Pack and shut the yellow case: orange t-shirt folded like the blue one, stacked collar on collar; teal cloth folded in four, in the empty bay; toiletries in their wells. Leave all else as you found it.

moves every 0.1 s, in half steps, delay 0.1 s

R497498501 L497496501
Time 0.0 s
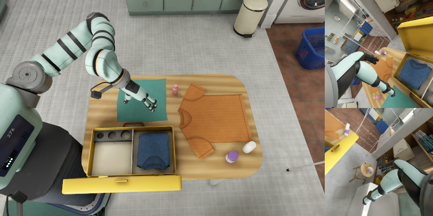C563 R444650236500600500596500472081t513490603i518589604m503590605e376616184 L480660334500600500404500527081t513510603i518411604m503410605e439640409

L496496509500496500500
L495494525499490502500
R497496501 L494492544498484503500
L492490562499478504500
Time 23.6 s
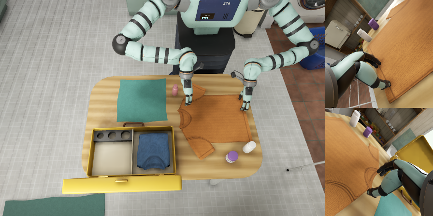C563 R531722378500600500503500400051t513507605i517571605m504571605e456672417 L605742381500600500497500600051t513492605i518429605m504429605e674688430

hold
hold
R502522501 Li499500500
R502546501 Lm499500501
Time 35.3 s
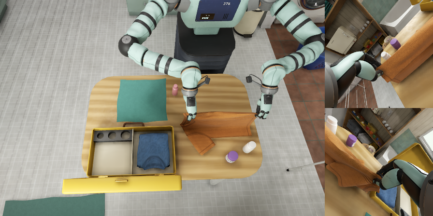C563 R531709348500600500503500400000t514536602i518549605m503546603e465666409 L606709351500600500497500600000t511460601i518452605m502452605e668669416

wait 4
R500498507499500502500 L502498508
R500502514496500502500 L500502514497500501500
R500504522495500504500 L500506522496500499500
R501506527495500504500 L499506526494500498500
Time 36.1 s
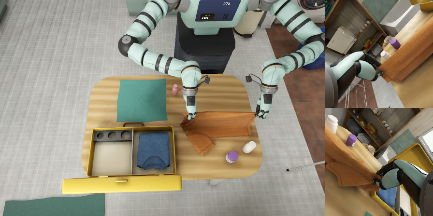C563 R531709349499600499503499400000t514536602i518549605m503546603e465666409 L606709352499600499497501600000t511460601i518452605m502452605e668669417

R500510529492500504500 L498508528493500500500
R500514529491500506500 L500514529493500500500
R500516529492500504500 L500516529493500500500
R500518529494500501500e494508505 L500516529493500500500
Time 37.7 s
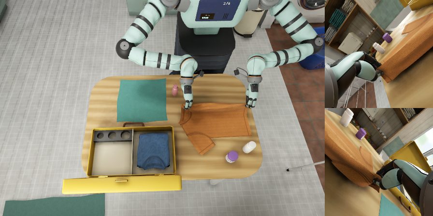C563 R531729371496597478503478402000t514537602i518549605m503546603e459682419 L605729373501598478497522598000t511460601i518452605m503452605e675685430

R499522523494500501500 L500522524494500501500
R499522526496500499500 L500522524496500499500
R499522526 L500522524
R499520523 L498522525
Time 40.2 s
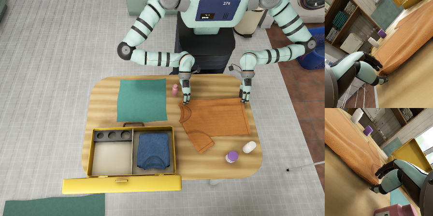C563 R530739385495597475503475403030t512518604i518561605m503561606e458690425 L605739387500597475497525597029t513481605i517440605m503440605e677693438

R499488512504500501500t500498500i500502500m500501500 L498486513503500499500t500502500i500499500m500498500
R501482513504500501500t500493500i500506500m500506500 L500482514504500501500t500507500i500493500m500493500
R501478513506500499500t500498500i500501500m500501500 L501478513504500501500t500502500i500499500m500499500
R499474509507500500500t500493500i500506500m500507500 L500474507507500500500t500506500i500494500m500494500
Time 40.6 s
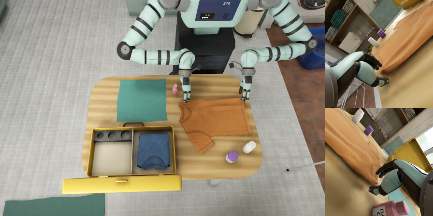C563 R530736387495598479503479402040t512513604i518566605m503565606e457690425 L605736390500598478497522598038t513486605i517435605m503435605e677693438

R499472504507500500500i500505500 L499472502510500500500t500506500i500494500m500494500
R501472498507500500500e500480486 L498474499507500500500e500480483
R501472496506500499500e500476486 L499472494506500499500
R500468490507500497500 L501466488507500500500
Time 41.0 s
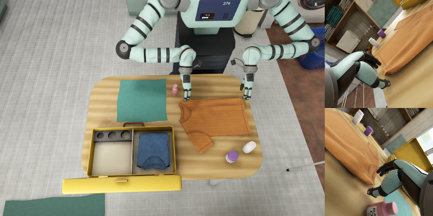C563 R530730387496599484503484401050t512508604i518571606m503571606e457687423 L605731390500599484497516599050t513491605i518429605m503429605e678689436

R500462483509500497500 L501462484509500501500
R501458477511500498500 L500460478510500500500
R502458472511500498500 L500458471512500501500
R501462470509500497500 L501460467510500500500
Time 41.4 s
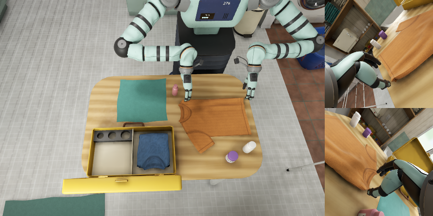C563 R531722383497600491503491400051t512508604i518571605m503571606e456680420 L605723386500600491497509600051t512492605i518429605m503429605e677683431

R501466467507500497500 L500464464506500499500
R501468462506500499500 L500468461504500501500
R502470458504500498500 L499472458504500501500
R502476458504500498500 L500476457504500501500
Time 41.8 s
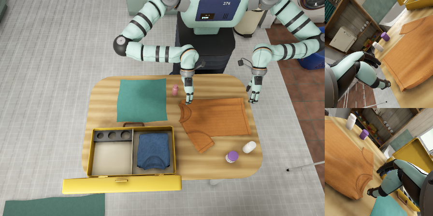C563 R531716375499600497502497400051t512508604i518571605m503571606e457674417 L605716377500600497497503600051t512492605i518429605m503429605e676677427

R501482460503500499500 L502482458504500501500
R501486467503500499500 L501486467
R499490477 L499490477500500500500
R500494490 L501494488500500500500
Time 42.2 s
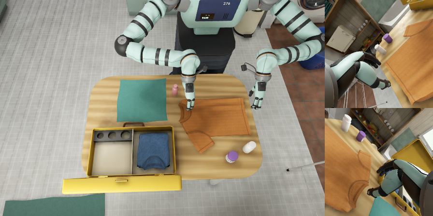C563 R531713366500600500502500400051t512508604i518571605m503571606e460671414 L605713368500600500497500600051t512492605i518429605m503429605e673674422

L501496498
hold
R499496502
R500498500 L500500500
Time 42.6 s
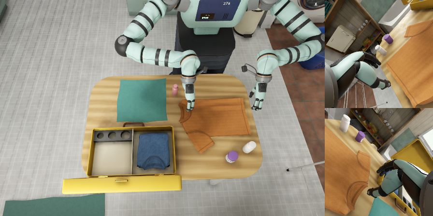C563 R531712365500600500502500400051t512508604i518571605m503571606e460671414 L605712367500600500497500600051t512492605i518429605m503429605e673674422

R503506492 L500506493
R505514482 L503514485
R506524473 L504526476
R506534466 L503536471
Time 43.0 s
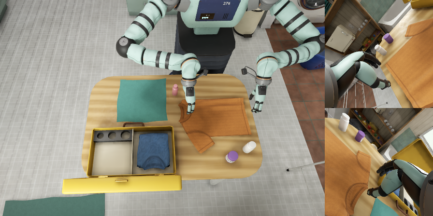C563 R532715362500600500502500400051t512508604i518571605m503571606e461673414 L606715364500600500497500600051t512492605i518429605m503429605e672676422

R509544462 L502546468
R509552462 L502550468
R505554467 L502554472
R504554473 L501556477
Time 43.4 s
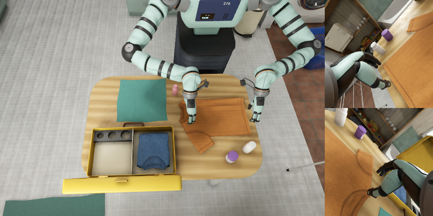C563 R534726353500600501502501400051t512508604i518571605m503571606e466679412 L606726357500600501497499600051t512492605i518429605m503429605e669681422

R502554482 L502552482
R502550487 L501546488
R500538493 L499536494
R499526497 L499526497
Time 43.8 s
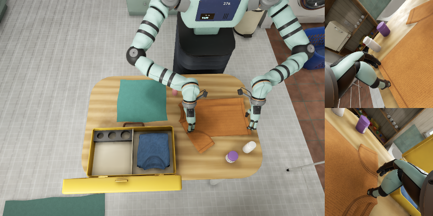C563 R534739349500600500502500400051t512508604i518571605m503571606e471686413 L606739352500600500497500600051t512492605i518429605m503429605e665688422

R498516499 L500516500
R499508502 L499508502
R501504503 L499504502
R501502503e503496495 L501502503
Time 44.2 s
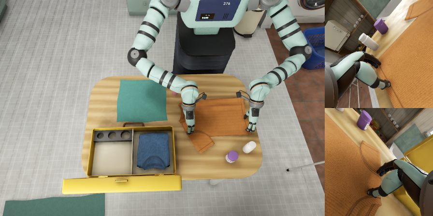C563 R534742348500600500502500400051t512508604i518571605m503571606e471687413 L606742352500600500497500600051t512492605i518429605m503429605e664690423

R501502503 L501502503
hold
Rt501500500 L500502500m500501500
R500502500
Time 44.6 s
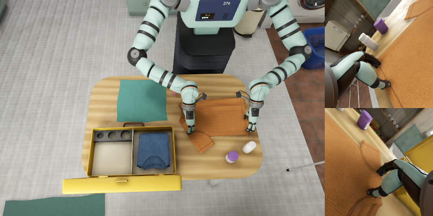C563 R534742348500600499502499400051t512508604i518571605m503572606e471687413 L606742352500600500497500600051t512492605i518429605m503428605e664690423

Rm500500499 Lm501500500
L501502503
R501502503t501502500i500498500m500498500 Lt500498500i500502500m500502501
R499502504t501510500i500495500m500497500 L499502504t501489499i500507500m500504500
R501502506t502520498i500487499m500493500 Lt502476496i500515498m500508499
R500502507t503533492i499478496m500489498 L500502507t503463489i500524495m500514497
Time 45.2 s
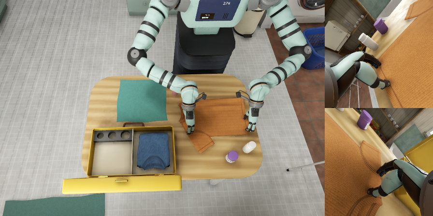C563 R534742349500600500502500400046t513511604i518569605m503569605e471687413 L606742352500600500497500600044t513488604i517432605m503431605e664690423

R500502507t504537486i499474493m500485497 L500502507t503466488i499524494m500515497
R498500506t502524491i500482495m500487498 L500500507t501483494i500514496m500512498
R498498506t500509497i500492498 L502498508t500496500i500506499m500506500
R499498509t500501501i500496500m500499501 L502498508t500502502i500503500m500500501
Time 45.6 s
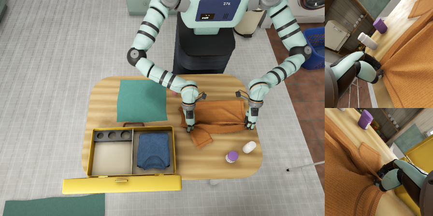C563 R534743350500600500502500400002t515538599i517552603m503554603e471687413 L606743353500600500497500600001t514461598i517449603m504446602e664691423

R499498509t498490504i500502501m500503501 L500498507t499512504i500497501m500496502
R500498507t498481505i500508502m500507502 L500498507t499519505i500491502m500493502
R501500506i500507502m500504502 L500500507i500492502m500496502
R498500506t499487503i501506502 L500500507t499514503i500493502m500497502
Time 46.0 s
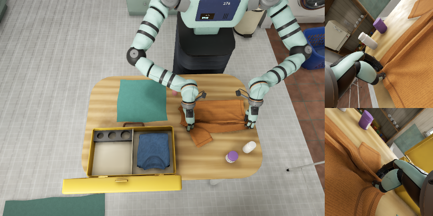C563 R534742351500600499502499400020t513525603i517556605m503558605e470687414 L606742355500600500497500600020t513475603i518443605m504442604e665691424

R498500506t499496501i501501501m500499501 Lt499505502i500499501m500501501
R499502504t500500501m500497500 L498502506t500496500i500501500m500500501
R499502504t500504500i500497500 L500502507t501486497i500507498m500503499
R500502507t500508499i500495499m500498499 L500502507t503475491i500515495m500507497
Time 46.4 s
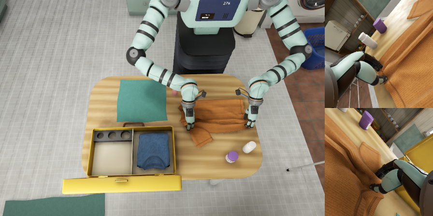C563 R534742352500600500502500400023t513522605i518557606m503557605e470687414 L606742356500600500497500600019t513474604i518444605m504442605e666691424

R500502507t502521493i499486496m500494498 L500502507t504467484i499522492m500511496
R500502507t504533485i499479491m500489496 L498500506t504473485i499519492m500510496e501496498
R498500506t505532482i499478490m500488495 L498498506i499518492m500508497
R498498506t504525485m501490496 L500498507t505477486i501519492m500507498
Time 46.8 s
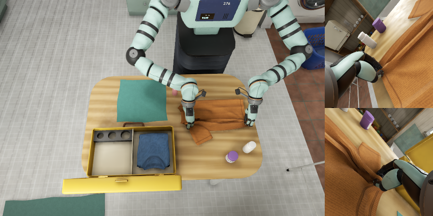C563 R534743353500600500502500400001t514536601i518548603m503551603e469688414 L606743357499600500497500600000t512461600i515450603m503449602e666691425

R500498507t503526485i499481491 L502498508t505476486i500520491m501508498
R500498507i500480490m501491497 Lt504476485i498521490m501508497
R500500507t504526484i500479490 L501500506t505476485i500522490m501509497
R500500507t504527483i500478489m500490496 L500500507t504475484
